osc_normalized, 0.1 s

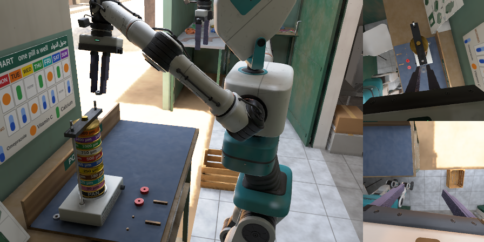R 373 -414 1279, 0 0 -100, 0 -100 0, 128. L 517 270 1250, -2 27 -96, 100 7 0, 20. Base. Camera -41 1078 1596, 29 -86 -43, -94 -33 3

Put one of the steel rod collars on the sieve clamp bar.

[0.000, 0.000, 0.000, 0.000, 0.000, 0.000, -1.00, -0.007, 0.059, -0.008, -0.006, 0.000, 0.045, 1.00, 0.000, 0.000, 0.000]
